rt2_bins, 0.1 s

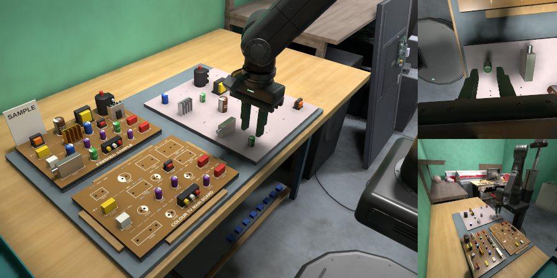R 437 118 842, 0 1 -100, 100 -2 0, 30. Camera 112 680 1291, 50 -62 -60, -77 -64 1

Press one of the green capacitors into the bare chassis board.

0 128 128 126 128 128 128 185
